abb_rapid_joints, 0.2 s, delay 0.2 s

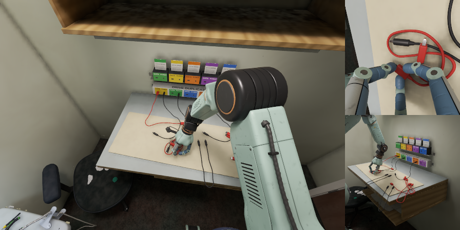R joints -20 46 101 25 42 38, 393 239 839, -29 24 -93, 72 -58 -37, 16, tips 0 -22 147, 13 2 144, -14 2 144. Torso joints 306. Base. Head 8 50. Camera 47 221 1554, 64 9 -77, 14 -99 0
MoveAbsJ [-20.4,45.9,100.8,25.4,42.2,38.3], vmax, fine, tool0;
g_MoveTo 16.2;
Set_thumb [0.0,-21.6,146.5];
Set_index [12.8,2.2,144.0];
Set_middle [-13.6,2.2,144.2];
Set_torso [306.0];
Set_base [0.0,0.0,0.0];
Set_head [8.1,49.9];

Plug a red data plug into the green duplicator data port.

MoveAbsJ [-20.5,46.1,100.7,25.5,42.3,38.3], vmax, fine, tool0;
g_MoveTo 1.2;
Set_thumb [0.0,-19.7,146.5];
Set_index [-1.7,1.6,136.0];
Set_middle [1.4,3.3,136.2];
